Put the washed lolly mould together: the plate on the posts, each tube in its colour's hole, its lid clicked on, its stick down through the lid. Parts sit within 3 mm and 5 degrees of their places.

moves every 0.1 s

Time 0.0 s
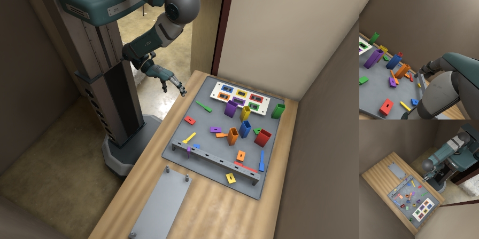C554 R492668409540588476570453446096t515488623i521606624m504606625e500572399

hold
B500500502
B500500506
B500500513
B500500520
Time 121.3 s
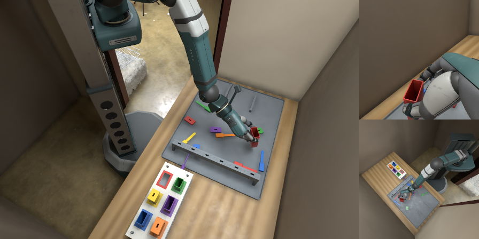C554 R566672357579561501501500400027t515518624i515576626m506543570e492565413

R435475471500510505500
R433478470500510505500
R432481470500510505500
R431484470501511506500
R431487469501511506500
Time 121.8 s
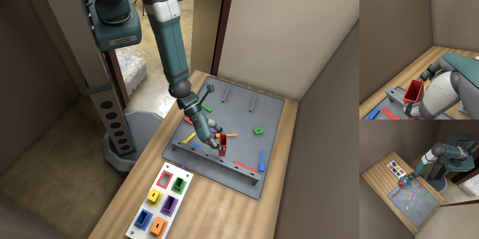C554 R531661342573567487483500401027t515518624i515576626m506543570e474548407

R430490468501511505500
R429495468501512505500
R429500468501512505500
R432510470501512504500
R438519473502511504500
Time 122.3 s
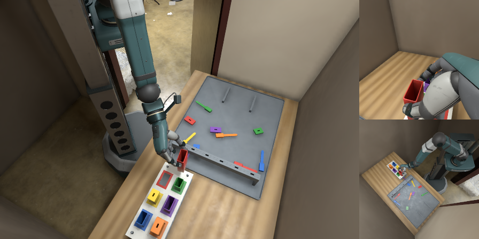C554 R495660326564572474463500407027t515518624i515576626m506543570e457544401

R456527481501507503500
R475527488500504502500
R488519495
hold
hold
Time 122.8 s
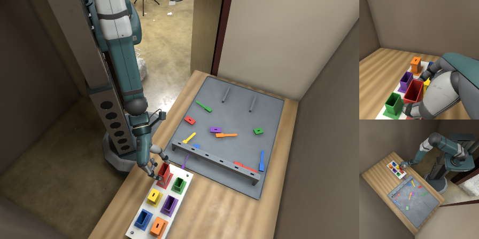C554 R483670321560575471456500410027t515518624i515576626m506543570e453552395

hold
hold
hold
R499504500500502498500
R498509501499503496500
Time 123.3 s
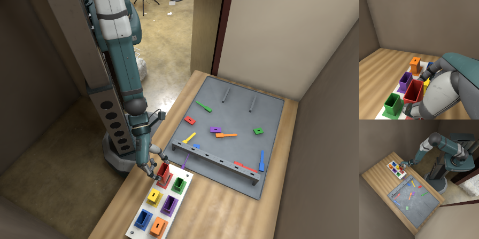C554 R482670321560574470456500410027t515518624i515576626m506543570e453552395

R499510501
R500509500
R500507500
R500507500
hold
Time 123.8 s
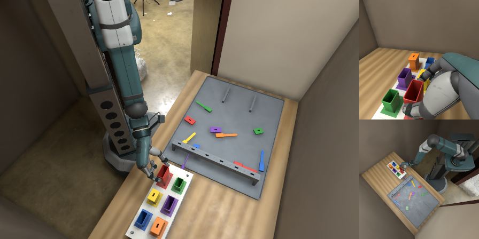C554 R482675321562572469454501411027t515518624i515576626m506543570e453556393

hold
hold
R500507501499500499500
R501514500
R501520500
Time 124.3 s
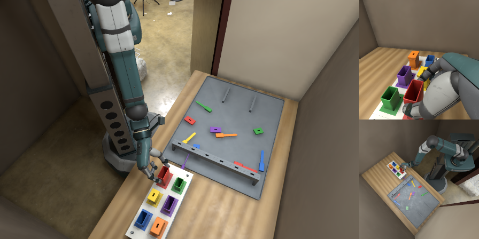C554 R482678321562572468454500411027t515518624i515576626m506543570e454560391

R500520500
R500516501
R500510500t501502500
R500505500t500501500i500499500
Rt500499500i500501500
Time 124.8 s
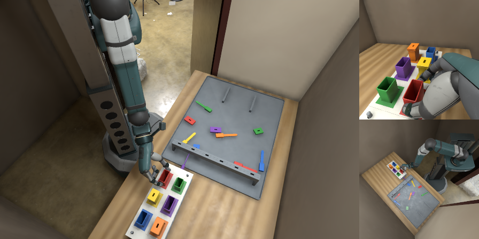C554 R483685321562571468454500411027t516517625i516576626m506543570e454566389

Rt499497500i500504500
Rt499495500i500505500
Rt500495500i500505500m500500502
Rt500497500m500500503
Ri500501500
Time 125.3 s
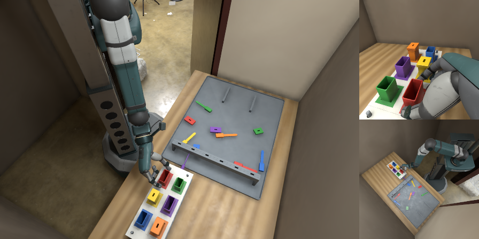C554 R483685321562571468454500411035t515512625i515582626m506543573e454566389

Rm500500502
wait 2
R501484501501498502500t500497500i500503500
R504467502503495506500
R512451510505489513500t500498500
R522445519506483518500
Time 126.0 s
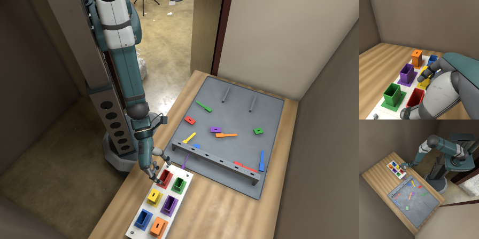C554 R484674323557578475461500408039t515510625i515584626m506543574e454553395

R531455528506478520500
R537472534505474521500
R538488536503472521500
R538498534501471520500
R536505533499470519500
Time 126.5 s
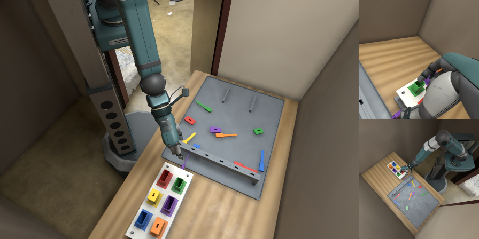C554 R500661340530595501506499400039t515509625i515584626m506543574e460537408

R534508532497470518500
R532510530495470516500
R530513530493470515500
R529515530492470514500
R528516531490469513500
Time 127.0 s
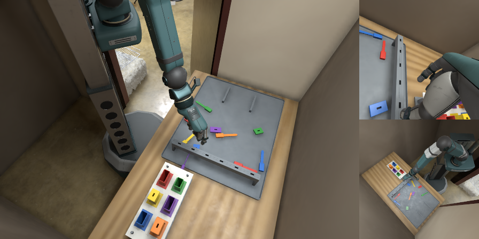C554 R514667355499600499558500418039t515509625i515584626m506543574e470539413

R528518531488469512500
R528520532488470510500
R528523534486471509500
R528527536485470508500
R529532539484471506500
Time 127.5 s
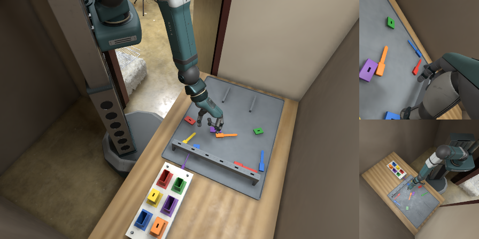C554 R528679370488595471592500462039t515509625i515584626m506543574e483546417

R530536539484473504500
R525536532487479502500
R517531523490485501500
R509519513
hold
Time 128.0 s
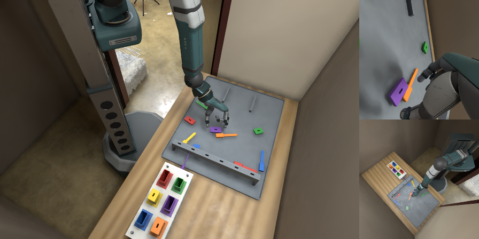C554 R539694382497586450600500494039t515509625i515584626m506543574e496561420

R501500502500500499500
hold
R500500500500500500500
R500501500
R500507500
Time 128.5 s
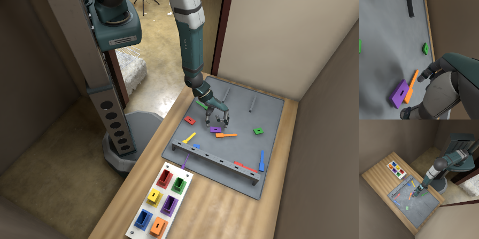C554 R539695383497586449600500494039t515509625i515584626m506543574e496561420

R501514500t500505500i499496500
R501518500
R500518500i500497500
R499511500t500503500i500496500
R500504500t500499500i500495500
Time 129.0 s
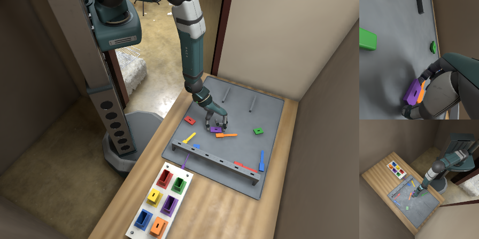C554 R539702383497586449600500494032t515514625i515579626m506543574e498568418

Ri500494500
Ri500494500
R500499500501501500500t501503499i501496499
R500499501506505499500i501498499m500500498
R500499501513512498500t500506500i500498500
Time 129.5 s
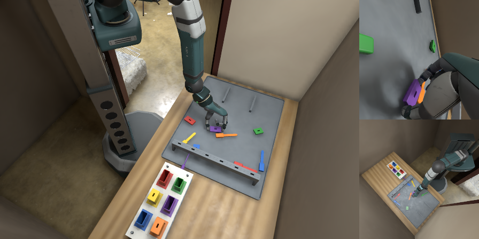C554 R539702383496589455599499489031t515513624i515576625m506543573e498568418

R500499501521521496500i500497500m500500497
R500498501526530493500t500504500
R498499502528536489500
R496500503527540485500
R495501504524541481500
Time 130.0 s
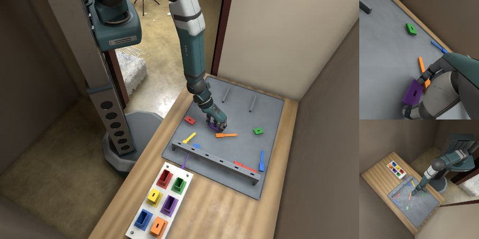C554 R539702386503600501575499434030t515514624i515576626m506543571e495565417

R494501505522541477500
R492503507519539473500
R491504509517536469500
R492505510513531465500
R492505511510526463500
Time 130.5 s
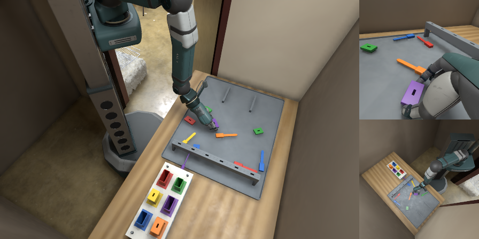C554 R537702391559580511519500402030t515515624i515576626m506543571e496573414

R493505510506518469500
R494502506503511477500
R494490497501507487500
R491477485500505496500
R483466466499507501500
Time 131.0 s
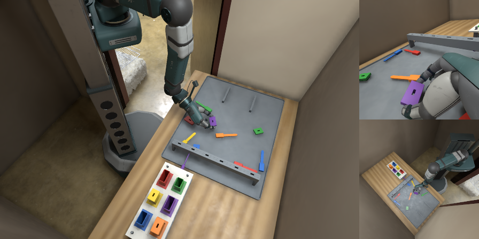C554 R534696388580560502502501400030t515515624i515576626m506543571e496581412

R475463450499511503500
R469464438500513504500
R467468433500513505500
R465472431501512506500
R464475429501512506500
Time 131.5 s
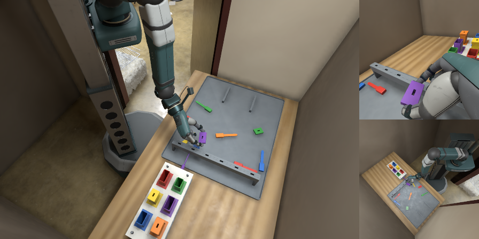C554 R517680355573566485480501402030t515515624i515576626m506543571e478561402

R463478428501511506500
R462480427501510506500
R462483426501510506500
R461487426501509505500
R461494428501509505500
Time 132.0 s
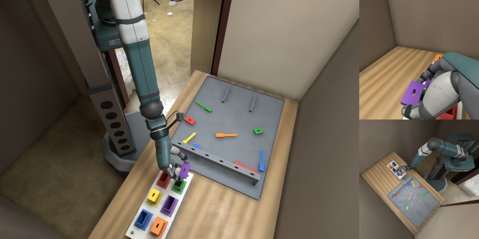C554 R498671317563573475463500407030t515515624i515576626m506543571e461556396

R463501432501507504500
R472510448501506503500
R481517466
R489513484
R495506495
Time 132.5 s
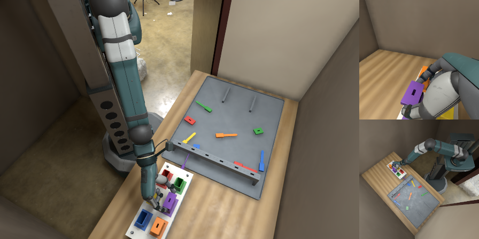C554 R488676297559576472456500410030t515515624i515576626m506543571e454567389

hold
R499500500500500500500
hold
hold
R498505501
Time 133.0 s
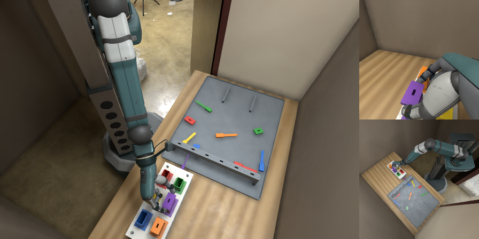C554 R487676297559576472456500410030t515515624i515576626m506543571e454567389

R498510501501500501500
R498511501
R499509501
R500505500
hold
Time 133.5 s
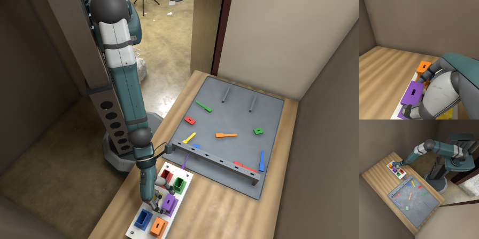C554 R487681298558577472456501410030t515514624i515576626m506543571e454570388

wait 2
Rt499501500i500498500
Rt500501500i499500500
Rt500498500i500502500
Rt500496500i500504500
hold
Rt500499500i500504500m500500501
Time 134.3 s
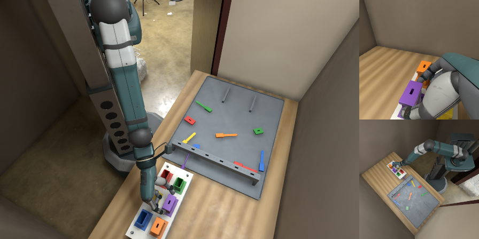C554 R487681298558577472456501410035t515511624i515579626m506543571e454570388

Rt500501500m500500502
Ri500501500m500500503
R500496500
R500489500
R500487500499500500500t500512500i500488500m500500501
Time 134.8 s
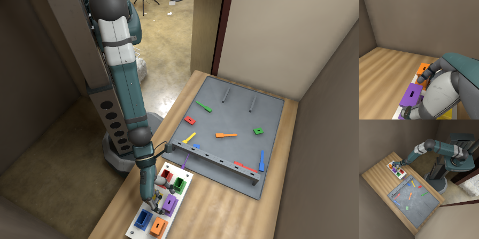C554 R487678297558576472456500410035t515512624i515581626m506543574e454569388

R502491500
R502497500t500507500i500493500
R502499499t501510499i502490498m500500499
Rt500502500i500498500m500501500
Rt500508498i501488497m500500499
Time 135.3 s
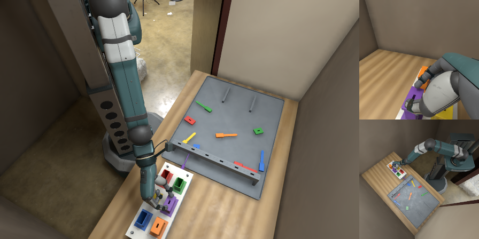C554 R487676297558576472457500410015t516526624i516567625m507543574e454567389

R500502500t501519494i502479493m500500497
R500505500t500498500i500503500m500500501
R500507500i499511503
R500507501
R500507501t498492502i499508502
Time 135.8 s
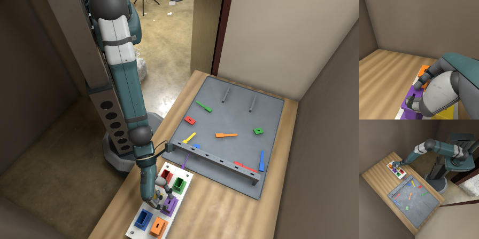C554 R487678297559576471457499410009t518530623i516563624m507543574e454569388

R500507501501500501500t497493502i499508502
R500503500t496492502i498509502
R500498501t496492502i498510502
R500495501t496493501i498510501
Rt497496500
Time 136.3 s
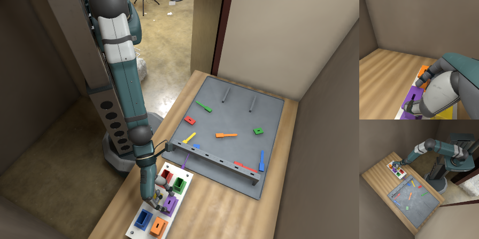C554 R487677297558577472457500410022t514521625i515573626m507544574e454567389

R500498500500500500500t500501499i500499499
Rt501504499i500496499
Ri500495500
R506497505500499500500t501498500i500502500
R515493513500497500500
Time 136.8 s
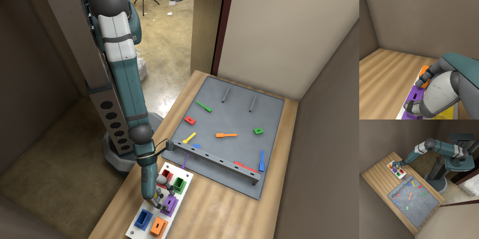C554 R489676299558576473458500409020t515523624i515571626m507544574e454567389

R530492526499495499500
R545498540499492499500
R555503549500489499500
R560507553500488498500
R562509554500488497500
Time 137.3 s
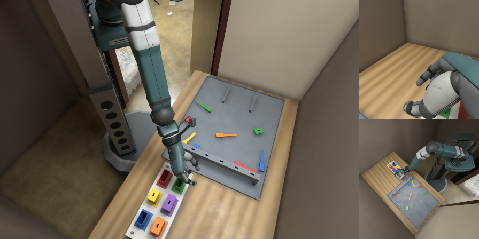C554 R514676321564575482474500404023t515521624i515574625m507544574e466561395

R562511555500488497500
R562512555500487497500
R562512555500487497500
R562513555500487497500
R562514554500487497500
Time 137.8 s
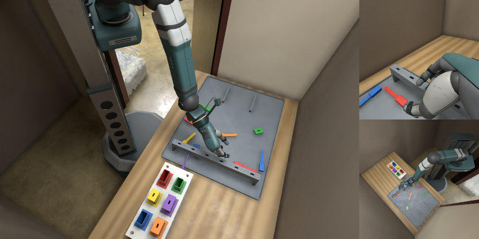C554 R546682349570572497496500400023t515521624i515574625m507544574e484566405

R562515554500487497500
R561515554500487497500
R560516554500487498500
R558517553500488498500
R551516546501490498500
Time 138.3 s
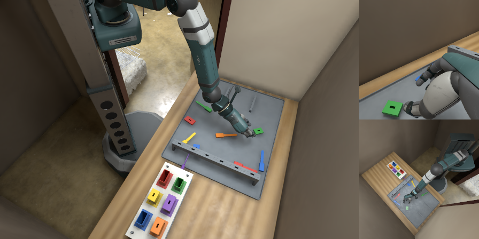C554 R577691376571569513519500402023t515521624i515574625m507543574e500577418

R538515534501492499500
R524510521500495499500
R510505510
hold
R500500500
hold
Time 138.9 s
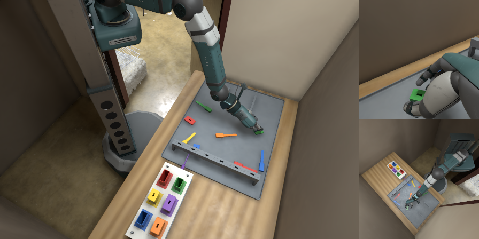C554 R586694384571568518524500403023t515521624i515574625m507543574e505583423

R501503495500501499500
R502508488501503497500
R503514486501503497500t500505500i500494500
R502519491501502498500
R500517496t500505500i500494500
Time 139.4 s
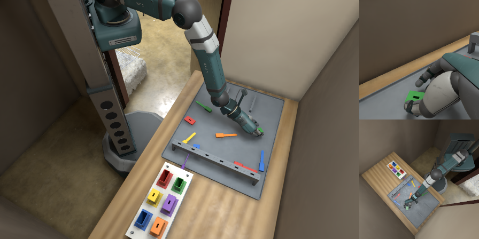C554 R587700379574566516521500402018t515524624i515570626m507543574e504591422

Rt500504500i500494500
R499502499t500504500i500494500
Rt500501500i500498500
Rt500502499i501497499m500500498
R501499500499498503500m500500497
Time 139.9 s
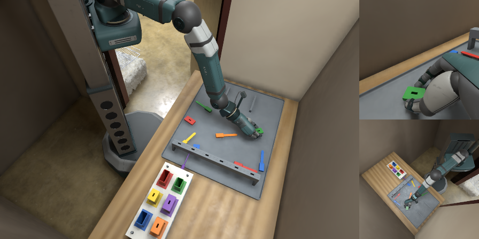C554 R587702379574565516521500402014t515526625i515566626m507544574e504593422

R502498500497495510500t500503499
R504497499493488519500i500498499m500500498
R505497499489480528500
R507497500485473532500
R506498502482467531500
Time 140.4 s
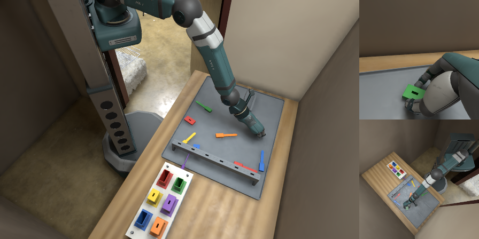C554 R587702379540590519546499411014t515526624i515566625m507544571e504588422

R506498503479463527500
R505498503477460523500
R504499504475459519500
R502501506473458514500
R500502507470459510500
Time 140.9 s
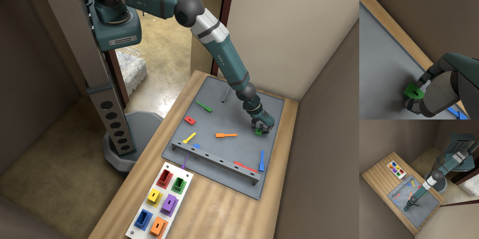C554 R588702380496599488594499465014t515526624i515566625m507544571e506589425

R499502507467461505500
R498503506465465501500
R497504506463469497500
R496504505467476495500
R496504503474485494500
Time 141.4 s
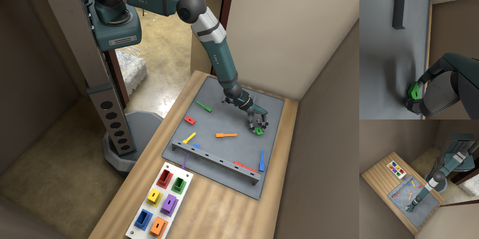C554 R588702381517573434597500525014t515526624i515566625m507544571e508588428

R493497498484493496500
R485487490494499498500
R473477478500505500500
R457473466503510501500
R446472457504513501500
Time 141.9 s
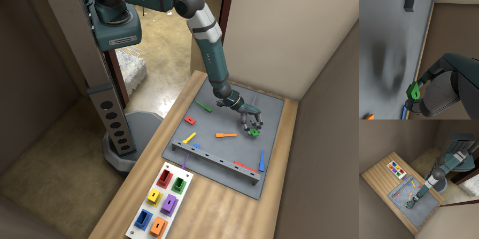C554 R577694373519564426597500524014t515526624i515566625m507544571e505580424

R440474452504515501500
R437476450505516501500
R436477449506517501500
R435479448506517501500
R434481448506518500500
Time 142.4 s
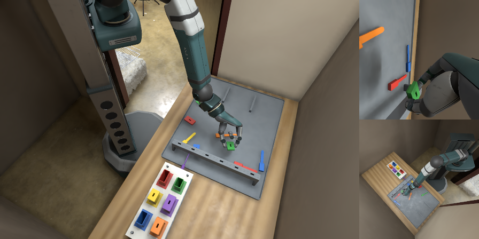C554 R544682349498571429600500497014t515526624i515566625m507544571e490563411

R434482447506518500500
R434483447505518499500
R434486448504518499500
R434490449504517499500
R443495455504515499500
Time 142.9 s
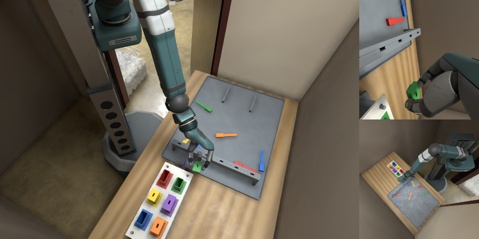C554 R510675324479577440594499466014t515526624i515566625m507544571e471556401

R456503467502511500500
R472506479501506500500
R487504490500503500500
hold
hold
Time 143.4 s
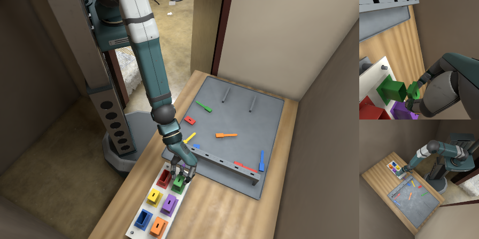C554 R497676315473578444590500456014t515526624i515566625m507544571e465558396

hold
R499505502496498501500
R499510503493497501500
R500512503495498501500
R500509500497499500500
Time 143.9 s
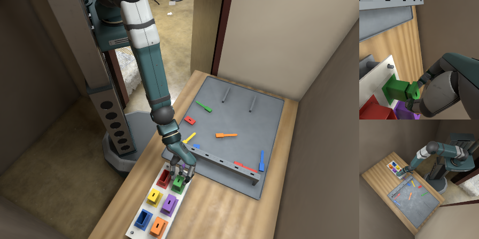C554 R497679315474574439591498459014t515526624i515566625m507544571e466561395

R500505500
R500502500500500500500
Rt501502500m500500499
hold
Ri500498500
Rt500501500i500499500m500500501
Rt500499500i500501500m500500501
Rt500498500i500502500
Rt500498500
hold
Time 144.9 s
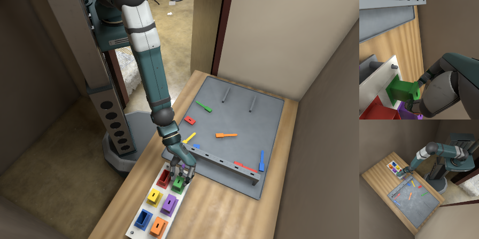C554 R497681315474574438591498459017t515524624i515568625m507544571e466562395

Ri500502500m500500501
Rm500500502
R500498500
R500492500500499501500m499500502
R500487500502500501500t500505500i500495500
R500488497510506497500
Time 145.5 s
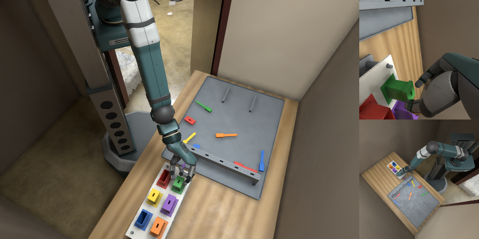C554 R497677315473575440591499459015t515526624i515568625m506544574e466560396

R500493495519514491500t500505500i500495500
R500495494522521487500t500504500i500495500
R499497495522524485500t500504500i500495500
R498498495520528483500t500504500i500495500
R498499496518529483500t500504500i501494500
